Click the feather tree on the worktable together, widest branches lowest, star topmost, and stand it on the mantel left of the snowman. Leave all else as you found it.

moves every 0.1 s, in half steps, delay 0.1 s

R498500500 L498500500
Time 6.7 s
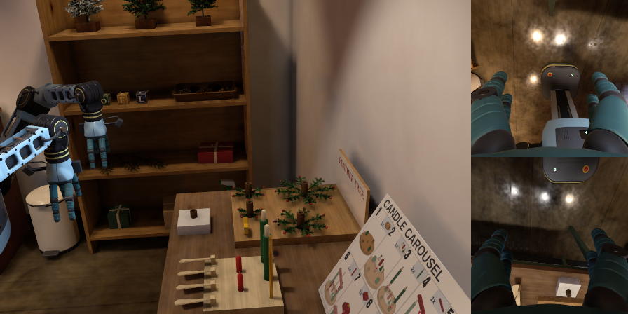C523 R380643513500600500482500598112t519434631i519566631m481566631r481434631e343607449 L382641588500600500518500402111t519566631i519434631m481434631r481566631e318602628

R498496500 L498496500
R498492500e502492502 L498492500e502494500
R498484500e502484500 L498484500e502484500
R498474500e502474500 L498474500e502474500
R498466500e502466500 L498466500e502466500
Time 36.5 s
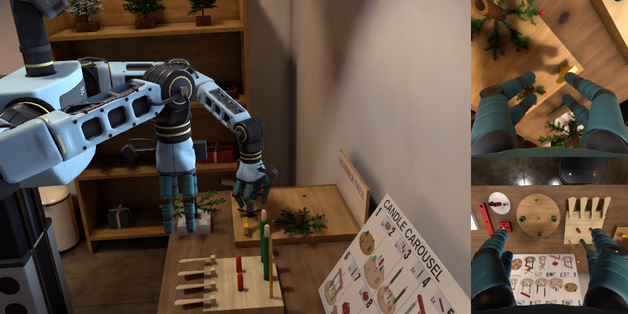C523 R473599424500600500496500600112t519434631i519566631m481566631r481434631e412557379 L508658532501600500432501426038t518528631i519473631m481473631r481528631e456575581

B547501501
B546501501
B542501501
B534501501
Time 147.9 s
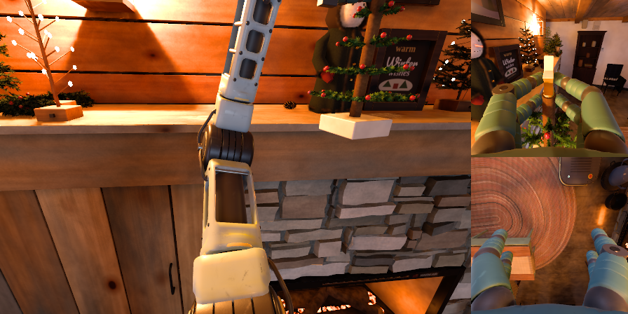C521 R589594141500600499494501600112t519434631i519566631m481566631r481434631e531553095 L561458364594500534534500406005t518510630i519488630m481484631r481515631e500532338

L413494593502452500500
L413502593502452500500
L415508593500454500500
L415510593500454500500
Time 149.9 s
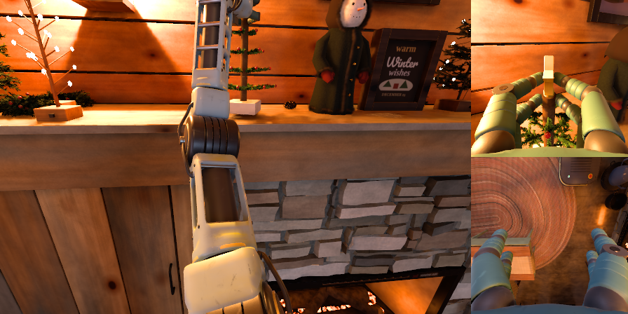C521 R589594141500600499494501600112t519434631i519566631m481566631r481434631e531553095 L506458423529500596596500471005t518510630i519488630m481484631r481515631e494527334

L512504486
L512504486
hold
hold
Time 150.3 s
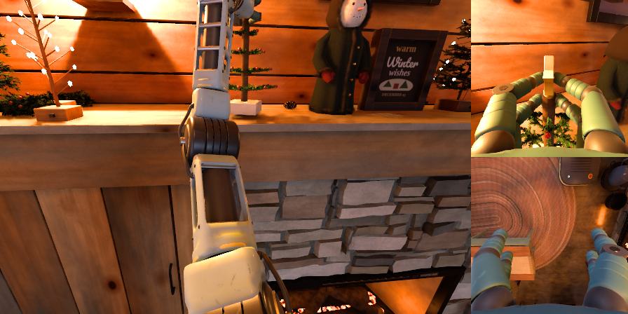C521 R589594141500600499494501600112t519434631i519566631m481566631r481434631e531553095 L507459422529500596596500471005t518510630i519488630m481484631r481515631e494528335

hold
Lt500486494i501526485m501526487r501476488
hold
L506504490
L506508490
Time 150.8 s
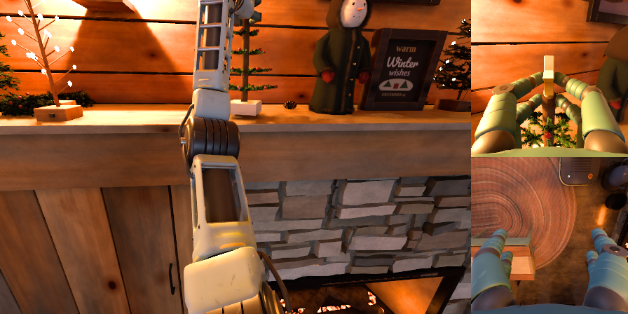C521 R589594141500600499494501600112t519434631i519566631m481566631r481434631e531553095 L507459422529500596596500471006t518510631i519488630m481484631r481515631e494528335

L506512490
L506514492
L504516492
L506516492
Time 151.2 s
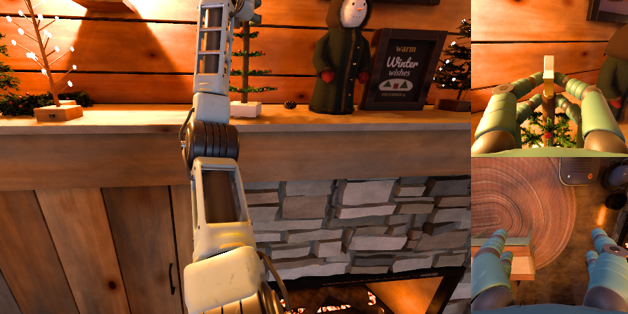C521 R589594141500600499494501600112t519434631i519566631m481566631r481434631e531553095 L507460422529499596596500471006t518510631i519488630m481484631r481515631e494530336

L506514490
L506514492
R504504492500500500500 L506500492
hold
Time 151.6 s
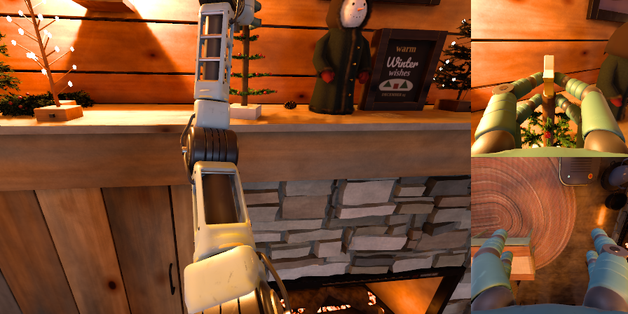C521 R589594141500600499494501600112t519434631i519566631m481566631r481434631e531553095 L507462422529499596596500471006t518510631i519488630m481484631r481515631e493533338

hold
R508502502
hold
hold
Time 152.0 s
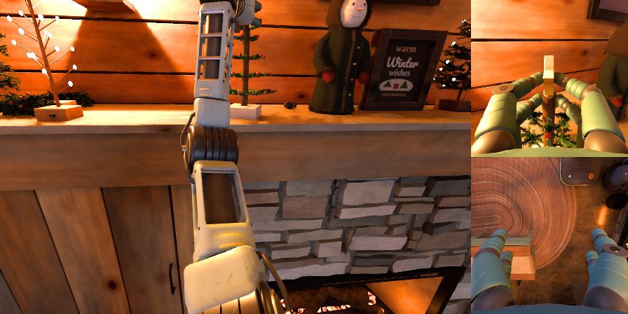C521 R589594141501600499494501600112t519434631i519566631m481566631r481434631e531553094 L507462422529500596596500471006t518510631i519488630m481484631r481515631e494532337

Lt500489496i501519490m501519492r501482492
Lt500497499i500506498m500506498r500495498
Lt500501500i500499500m500499500r500501500
Lt500503500i500497500m500497500r500503500
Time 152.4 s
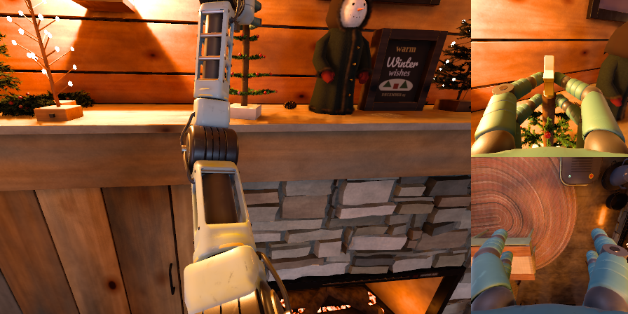C521 R589594141500600499494501600112t519434631i519566631m481566631r481434631e531553095 L507462422529500596596500471006t518511631i519488630m481483631r481515631e493532337

Lt500506500i500495500m500495500r500505500
Lt500513500i500489500m500490500r500511500
L504502492t500511500r500507500
Lt500507500i500493500m500497500r500504500
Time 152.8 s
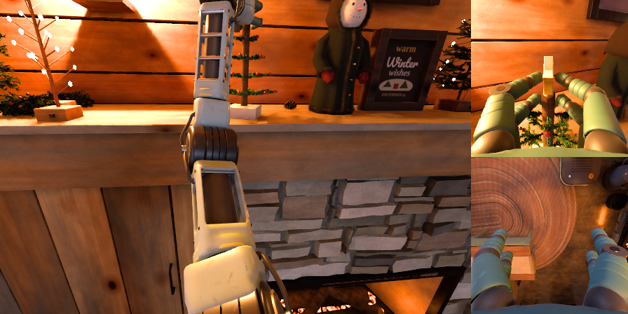C521 R589594141500600499494501600112t519434631i519566631m481566631r481434631e531553095 L507462422529499596596500471018t518517631i519483630m481478631r481520631e493532337

Lm500501500
Lr500499500
L504502490t500508500i500492501m500494500r500507500
L500504474t500519500i500481501m500482500r500518500
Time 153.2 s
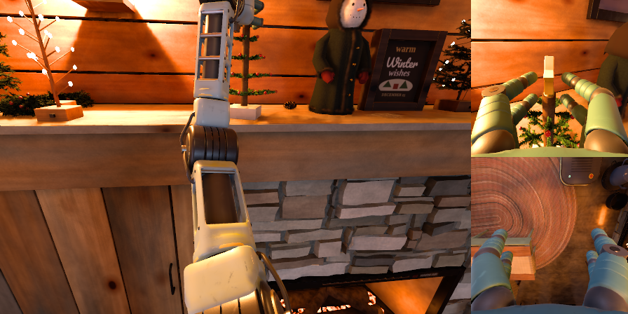C521 R589594141501600499494501600112t519434631i519566631m481566631r481434631e531553095 L507462422529500596596500471032t518524631i519476630m481475631r481525631e493532338

L493504454r500518500
L485506432i500487500
L479506414
L475508398
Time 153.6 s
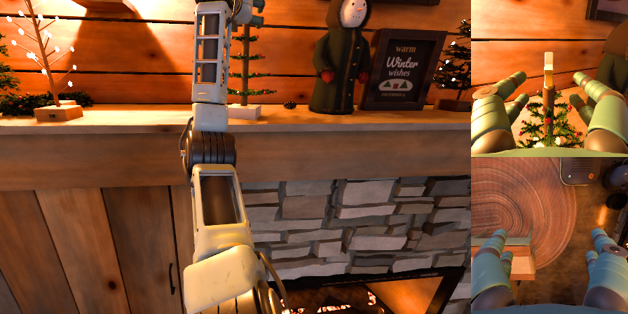C521 R589594141500600499494501600112t519434631i519566631m481566631r481434631e531553095 L505463416529499596596500471066t518542631i519459632m481459631r481540631e492535339

L472508390
L474508392
L477506400
L481506418
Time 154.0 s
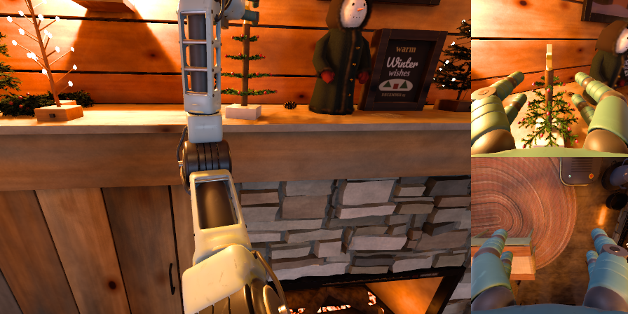C521 R589594141500600499494501600112t519434631i519566631m481566631r481434631e531553095 L499464398529499596596500471069t518543631i519457631m481457631r481543631e491540340

L485504438e492506500
L493502462
hold
hold
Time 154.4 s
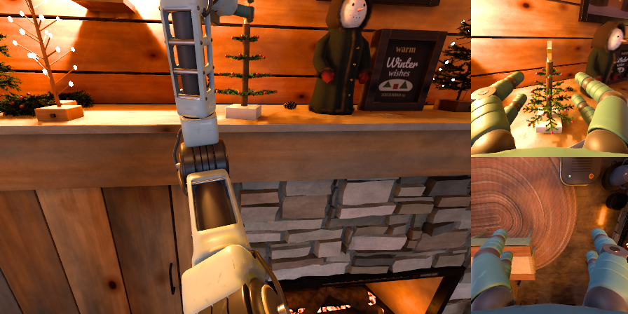C521 R589594141501600499494501600112t519434631i519566631m481566631r481434631e531553095 L496465387529499596596500471069t518543631i519457631m481457631r481543631e490540340

hold
hold
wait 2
L504496492
L504494492
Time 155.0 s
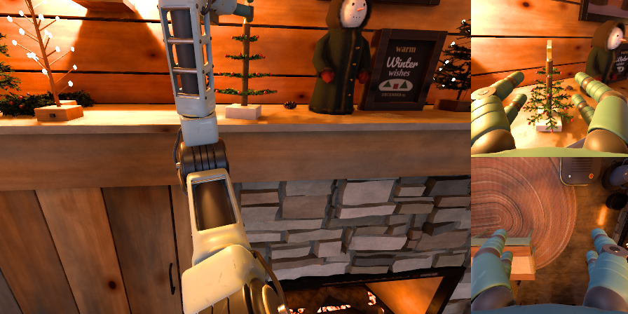C521 R589594141501600499494501600112t519434631i519566631m481566631r481434631e531553095 L496465387529500596596500471069t518543631i519457631m481457631r481543631e490539340

hold
hold
hold
hold
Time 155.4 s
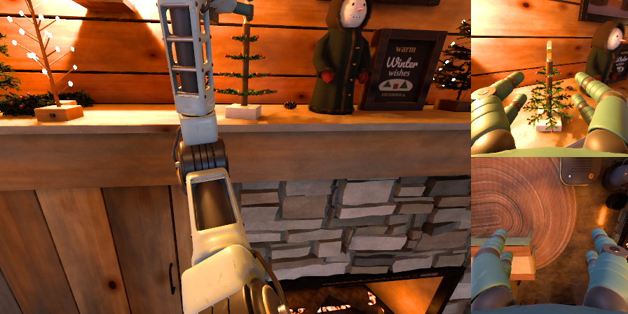C521 R589594141500600499494501600112t519434631i519566631m481566631r481434631e531553095 L496465386529500596596500471069t518543631i519457631m481457631r481543631e489539340

hold
hold
hold
hold
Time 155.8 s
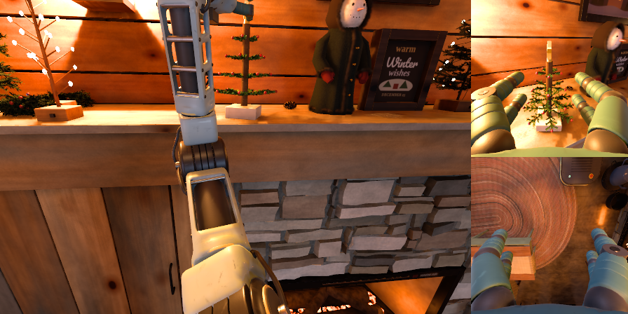C521 R589594141500600499494501600112t519434631i519566631m481566631r481434631e531553095 L496465386529500596596500471069t518543631i519457631m481457631r481543631e490539340

hold
hold
hold
hold
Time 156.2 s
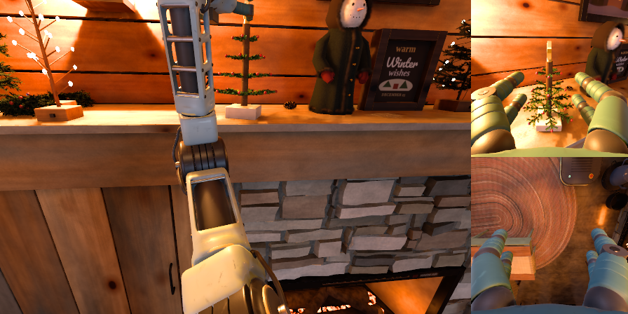C521 R589594141500600499494501600112t519434631i519566631m481566631r481434631e531553095 L496465386529500596596500471069t518543631i519457631m481457631r481543631e490539340

done
